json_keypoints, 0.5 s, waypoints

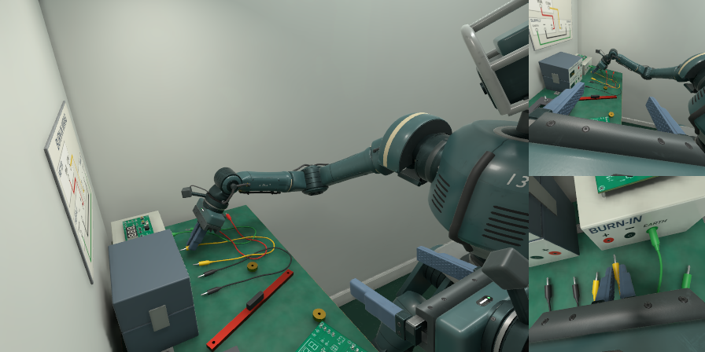R 593 -428 42, 57 3 -82, 6 -100 0, 10. L 408 87 299, 6 -98 -21, -100 -7 3, 110. Base. Camera 681 299 586, -36 -83 -43, -91 40 -2
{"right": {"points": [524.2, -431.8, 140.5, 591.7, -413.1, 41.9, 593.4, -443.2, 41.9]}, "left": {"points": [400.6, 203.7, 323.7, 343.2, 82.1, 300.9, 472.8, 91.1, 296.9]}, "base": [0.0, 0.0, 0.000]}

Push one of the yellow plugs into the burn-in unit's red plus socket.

{"right": {"points": [537.9, -429.4, 150.3, 605.6, -415.7, 51.7, 606.8, -435.6, 51.7]}, "left": {"points": [400.6, 203.8, 323.8, 343.2, 82.1, 300.9, 472.8, 91.1, 297.0]}, "base": [0.2, 0.0, 0.001]}
